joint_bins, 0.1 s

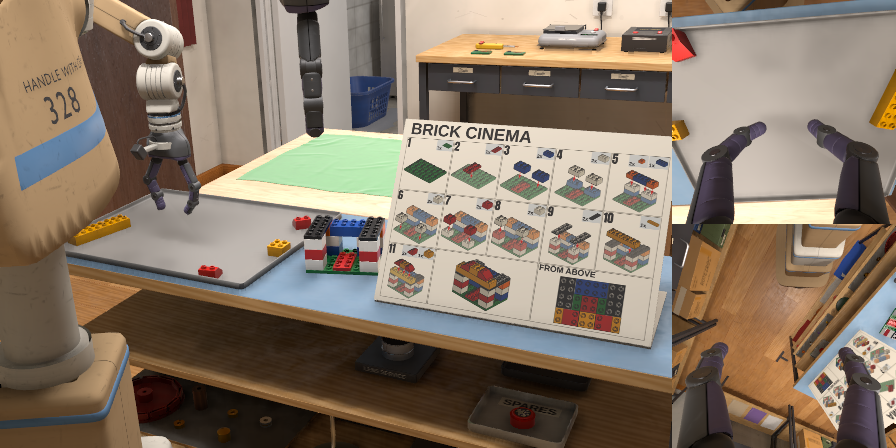R joints 136 14 -110 90 -84 45 71, 375 -163 410, 0 0 -100, 0 100 0, 126, tips 0 -74 146, 0 74 147. L joints 80 109 -113 127 -60 -16 70, 116 508 85, 0 0 -100, -85 53 0, 48, tips 0 36 146, 0 -29 147. Torso joints 636. Base. Camera 362 -989 594, 3 93 -36, 100 -6 -5

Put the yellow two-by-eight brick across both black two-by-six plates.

128 128 128 128 128 128 128 255 128 128 128 128 128 128 127 141 122 124 135 131 104 91 128 127 128 128 131 127 128 128 128 128
